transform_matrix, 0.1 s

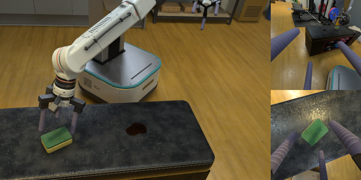R 351 -839 548, -1 -32 -95, -24 -92 31, 99. L 474 62 710, 31 -92 -25, -84 -39 38, 116. Camera 856 -1197 1207, -39 67 -63, 81 57 10
right matrix: 0.972 -0.236 -0.009 0.351 -0.227 -0.921 -0.316 -0.839 0.066 0.309 -0.949 0.548; gripper: 0.099
left matrix: 0.442 -0.840 0.313 0.474 -0.091 -0.390 -0.917 0.062 0.892 0.377 -0.249 0.710; gripper: 0.116

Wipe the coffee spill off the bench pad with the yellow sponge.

right matrix: 0.953 -0.282 -0.106 0.350 -0.301 -0.888 -0.347 -0.844 0.004 0.362 -0.932 0.540
left matrix: 0.441 -0.841 0.313 0.474 -0.090 -0.389 -0.917 0.063 0.893 0.376 -0.247 0.710
